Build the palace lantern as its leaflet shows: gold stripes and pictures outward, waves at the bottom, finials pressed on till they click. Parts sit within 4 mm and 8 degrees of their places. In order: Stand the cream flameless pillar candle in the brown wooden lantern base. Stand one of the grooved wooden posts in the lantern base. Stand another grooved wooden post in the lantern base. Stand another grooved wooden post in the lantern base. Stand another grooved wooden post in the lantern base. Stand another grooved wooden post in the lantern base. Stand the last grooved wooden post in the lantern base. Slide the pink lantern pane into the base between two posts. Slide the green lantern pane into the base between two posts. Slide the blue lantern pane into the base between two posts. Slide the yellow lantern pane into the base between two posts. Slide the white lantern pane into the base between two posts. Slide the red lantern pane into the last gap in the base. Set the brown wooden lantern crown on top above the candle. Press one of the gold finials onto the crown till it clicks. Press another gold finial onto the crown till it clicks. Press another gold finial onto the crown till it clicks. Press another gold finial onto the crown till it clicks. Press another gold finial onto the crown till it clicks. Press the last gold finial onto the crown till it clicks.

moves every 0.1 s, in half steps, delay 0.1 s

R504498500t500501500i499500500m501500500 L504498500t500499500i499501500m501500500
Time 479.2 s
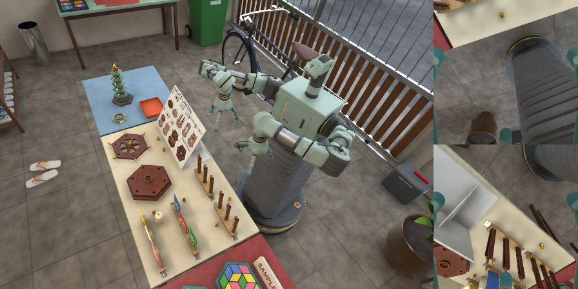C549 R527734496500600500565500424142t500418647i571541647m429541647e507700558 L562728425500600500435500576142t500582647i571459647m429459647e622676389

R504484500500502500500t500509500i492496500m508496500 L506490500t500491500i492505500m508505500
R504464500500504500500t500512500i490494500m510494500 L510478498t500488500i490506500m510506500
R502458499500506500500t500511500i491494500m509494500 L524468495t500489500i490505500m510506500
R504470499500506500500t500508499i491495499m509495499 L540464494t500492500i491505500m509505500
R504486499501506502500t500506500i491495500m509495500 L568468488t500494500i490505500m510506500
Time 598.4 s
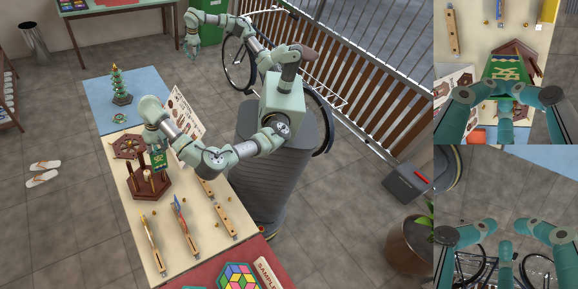C549 R482714611500600500469500595024t500480647i517510647m483510647e552667616 L458708416500600500452500412000t500506645i505498645m491494646e511673379

L471540547501448502500
L486544525501454502500
L495546510501462502500
L501532502501476502500
hold
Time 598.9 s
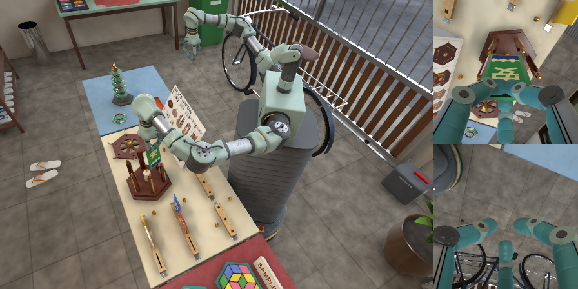C549 R482714611500600500469500595024t500480647i517510647m483510647e552667616 L450718429500600500492500400000t500506645i505498645m491494646e504679387

hold
hold
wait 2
L503498497
L505500496
hold
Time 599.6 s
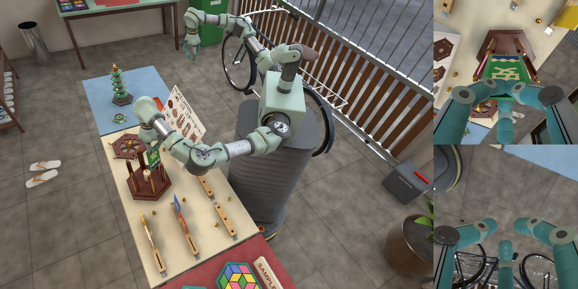C549 R482714611500600500469500595024t500480647i517510647m483510647e552667616 L450721429500600500497500400000t500506645i505498645m491494646e504681387

L504498499
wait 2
L500510500500496500500
L499524498500494500500
L499534498
L499536498
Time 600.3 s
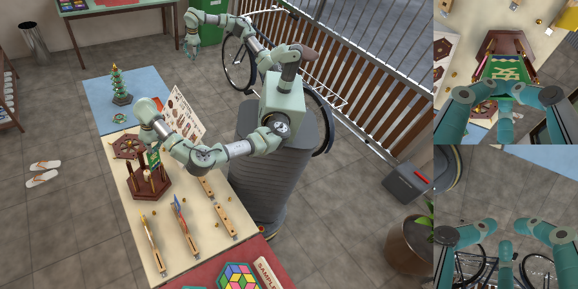C549 R482714611500600500469500595024t500480647i517510647m483510647e552667616 L450723428500600500499500400000t500506645i505498645m491494646e504682387

L502534499
L504528499
L504516499
hold
hold
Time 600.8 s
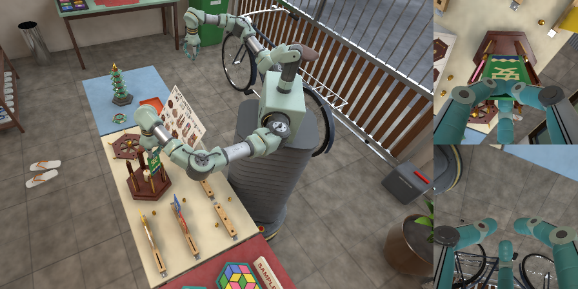C549 R482714611500600500469500595024t500480647i517510647m483510647e552667616 L450730428500600500500500400000t500506645i505498645m491494646e504687386

hold
L504524499501498502500
L506552498501498504500
L507586497
L507600495503500503500
L506608498
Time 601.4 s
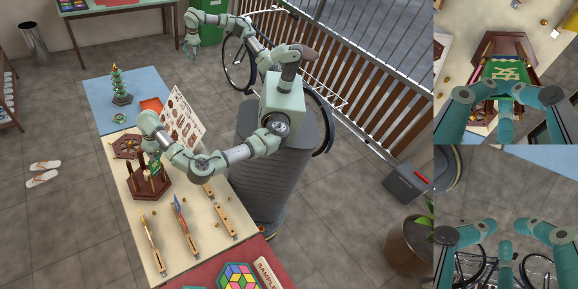C549 R482714611500600500469500595024t500480647i517510647m483510647e552667616 L450738428498600500501500400000t500506645i505498645m491494646e505693384

L504602499
L504584500
L504564499
L504542499
L502526499
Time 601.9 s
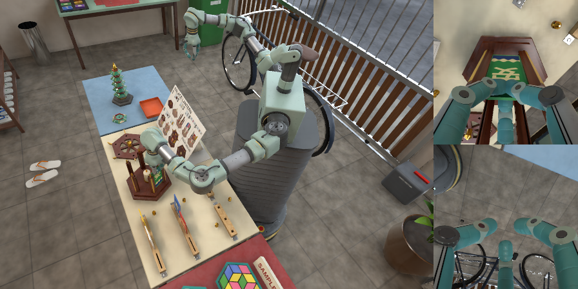C549 R482714611500600500469500595024t500480647i517510647m483510647e552667616 L450760428498600501500501400000t500506645i505498645m491494646e507707383

L502510499
hold
L504500499
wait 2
Lt500488493i484509489m517510489
L502498499t500501500i499500500m501500500
Lt500502500i501499500m499499500
Lt500502500i502499500m498499500
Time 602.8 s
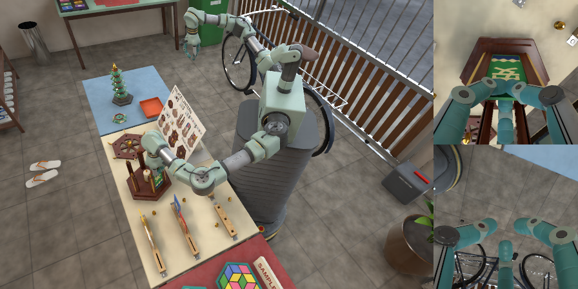C549 R482714611500600500469500595024t500480647i517510647m483510647e552667616 L450763428498600501500501400001t500507646i506498645m490494646e507709383

Lt500503499i503498499m498499499
Lt500508500i508495500m494497500
Lt500508501i510493501m492496500
Lt500507501i507495501m495498500
L504494499m499500500
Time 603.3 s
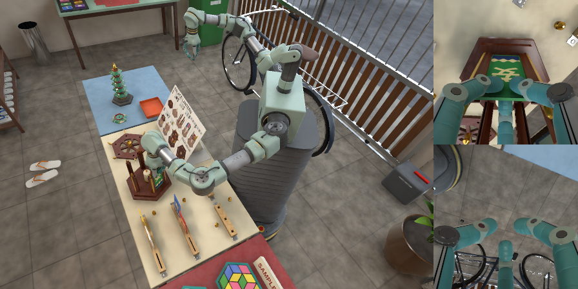C549 R482714611500600500469500595024t500480647i517510647m483510647e552667616 L450764428498600501500501400016t500515646i513493645m484491646e507709383

L504476499500498500500
L504452499500494500500t500502500i501499500m501500500
L505442496500482500500
L509448490500468500500
L519456478500460500500m499500500
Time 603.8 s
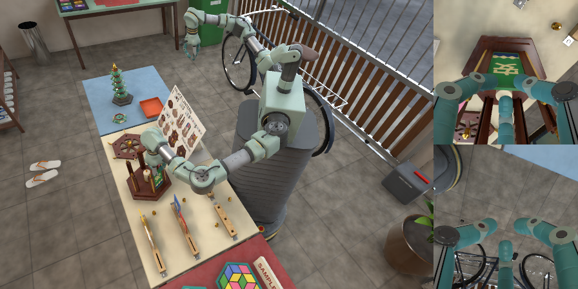C549 R482714611500600500469500595024t500480647i517510647m483510647e552667616 L451757428498600501505501400023t500520646i517490646m483490646e507706382

L533458462500456500500
L549460441499456498500
L562466421499456498500
L573474411499456498500
L578486405499456498500
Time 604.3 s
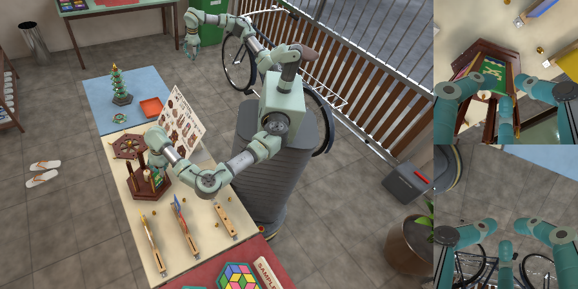C549 R482714611500600500469500595024t500480647i517510647m483510647e552667616 L457749420498600500534501406024t500520646i517490646m483490646e513702373

L578500407501456497500
L573512409501456497500
L560522426501456497500
L544526447499456498500
L527526471499456498500
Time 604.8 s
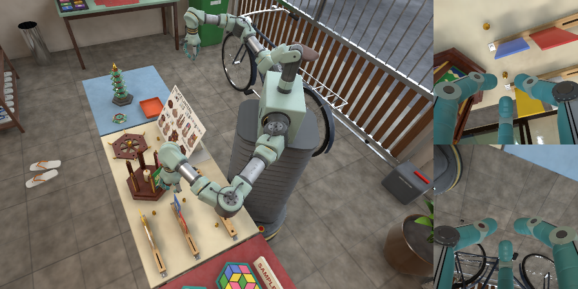C549 R482714610500600500469500595024t500480647i517510647m483510647e552667616 L474749398499600500567501425024t500520646i517490646m482490646e532702357

L515524484500458500500
L508518493500470500500
L503508497500484500500
L502500499
hold
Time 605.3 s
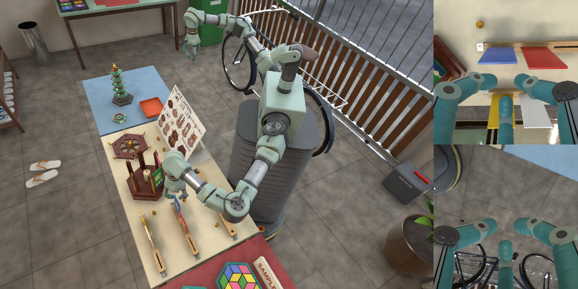C549 R482714611500600500469500595024t500480647i517510647m483510647e551667616 L478754393500600500584500446024t500520646i517490646m482490646e537705355

hold
hold
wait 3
B501499496
L503498501 B506493484
B512485468
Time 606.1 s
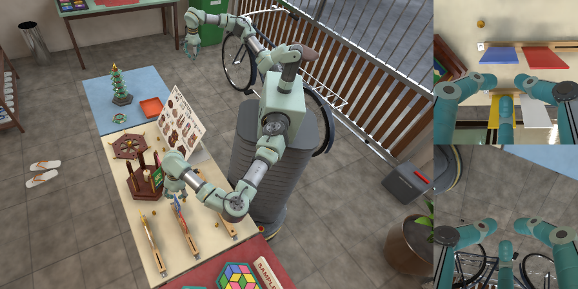C549 R483714611500600500469500595024t500480647i517510647m483510647e552667616 L477754394500600500584500446024t500520646i517490646m482490646e536705355

B516480457
B515480458
B511486471
hold
hold
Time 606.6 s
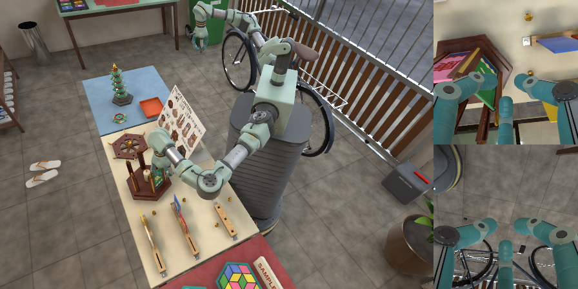C549 R493716638501600499482501598024t500480647i517510647m483510647e563667631 L460754423500600499577499436024t500520646i517490646m482490646e514705374

hold
hold
hold
hold
hold
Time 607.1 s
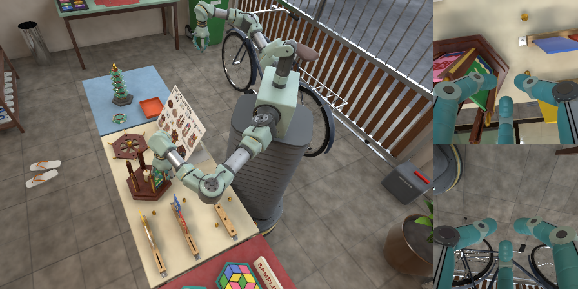C549 R494714634500600500481500598024t500480647i517510647m483510647e564667631 L461755419500600500577500436024t500520646i517490646m482490646e514705374

hold
hold
hold
L501498497
hold
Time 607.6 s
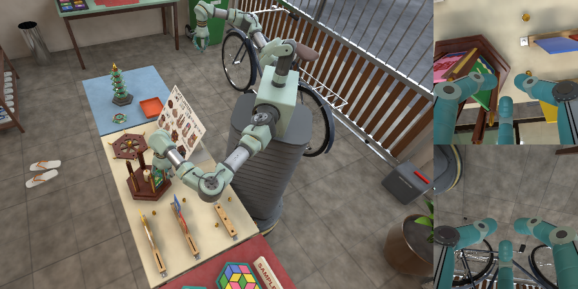C549 R494714634500600500481500598024t500480647i517510647m483510647e564667631 L462754420500600500577500436024t500520646i517490646m482490646e514705374

L503496501
L504490499500496500500
L507484495500494500500
L509482490500494500500
L515484484500494500500
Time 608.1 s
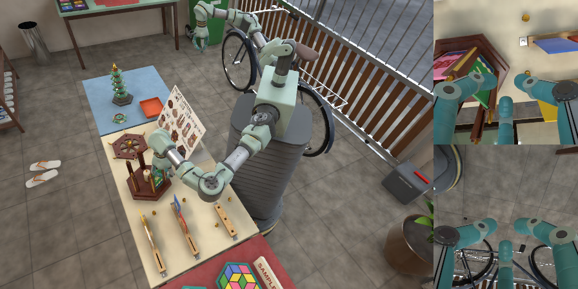C549 R494714635500600500481500598024t500480647i517510647m483510647e564667631 L461753420500600500578500437024t500520646i517490646m482490646e514704374

L524486472500494500500
L535492455500492500500
L550504434500492500500
L559518423500494500500
L559532423500494500500
